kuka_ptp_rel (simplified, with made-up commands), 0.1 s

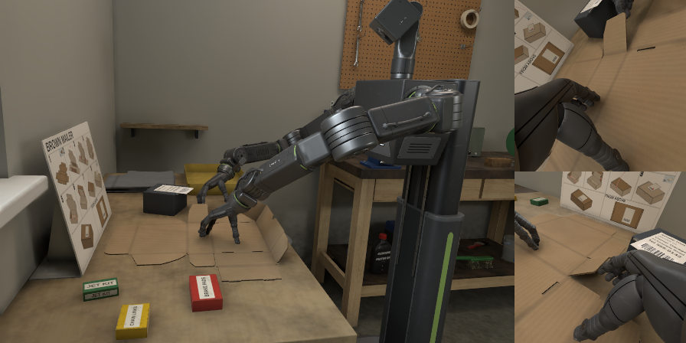R joints 34 46 -46 88 72 -40 21, 563 -182 839, -5 52 -85, 99 17 4, 75, tips 12 -4 105, 20 83 105, 3 83 105, -11 83 102, -23 81 89. L joints 83 24 -119 84 46 -26 57, 571 30 813, 4 -3 -100, -79 61 -5, 81, tips 12 11 103, 18 -89 104, 3 -90 105, -11 -90 102, -24 -88 86. Torso joints 733. Base. Camera 717 1016 1221, -23 -95 -21, -97 22 5

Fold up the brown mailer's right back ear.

R: PTP_REL {A1 1.74, A2 -0.65, A3 -1.17, A4 1.19, A5 -4.30, A6 -2.05, A7 4.30}
R: GRIP(74.7)
L: GRIP(73.4)
